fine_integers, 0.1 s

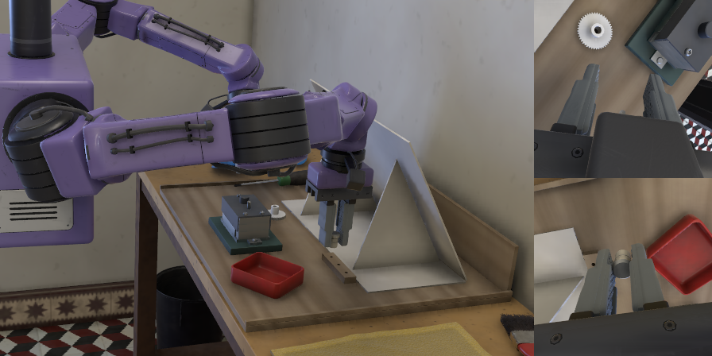R 514 -132 937, 0 0 -100, -100 -7 0, 18. L 475 244 925, 3 -49 -87, -81 -52 26, 45. Base. Camera 30 -1315 1486, 28 90 -34, 96 -27 7
51360,-13154,93702,-22949,21453,107,1843,47517,24411,92492,23881,-12202,3584,4549,0,0,0

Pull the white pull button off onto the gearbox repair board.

51846,-14568,88966,-22963,21476,20,0,50963,30177,91577,27673,-7344,1416,4548,15,0,3
